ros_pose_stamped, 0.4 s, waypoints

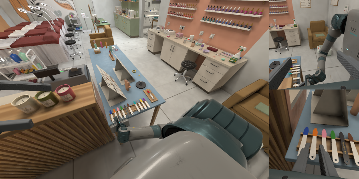R 497 -145 57, 77 -16 -61, -20 -98 0, 25. L 399 78 576, -31 -89 -35, -95 29 10, 128. Base. Camera 119 -48 780, 55 -42 -72, -60 -80 0
right_pose: {position: {x: 0.4971, y: -0.1448, z: 0.0571}, orientation: {x: 0.893, y: -0.091, z: 0.438, w: 0.046}}
right_gripper: {position: 0.0254}
left_pose: {position: {x: 0.3986, y: 0.0777, z: 0.5755}, orientation: {x: 0.510, y: -0.644, z: 0.306, w: 0.481}}
left_gripper: {position: 0.1280}
base: {forward: 0.0000, left: 0.0000, turn_left: 0.000}

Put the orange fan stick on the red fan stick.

right_pose: {position: {x: 0.5037, y: -0.1467, z: 0.0310}, orientation: {x: 0.893, y: -0.091, z: 0.438, w: 0.046}}
left_pose: {position: {x: 0.3986, y: 0.0776, z: 0.5756}, orientation: {x: 0.510, y: -0.644, z: 0.306, w: 0.481}}
